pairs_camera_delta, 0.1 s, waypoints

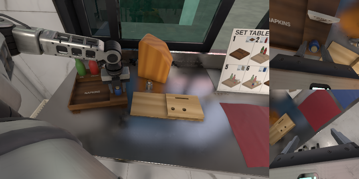R 383 102 202, 23 35 91, 85 39 -37, 110. L -80 0 567, -2 60 80, 99 -11 10, 47. Base. Head 32 47. Camera 472, 0 -68 -73

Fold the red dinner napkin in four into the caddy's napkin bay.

R: rotation rx=+0.1 ry=-0.1 rz=+0.1 | L: position x=+0 y=-15 z=-17 rotation rx=-0.3 ry=+0.1 rz=+0.0 | base forward=+1 left=+0 turn_left=+0.0 | head pan=-0.2 tilt=-0.1
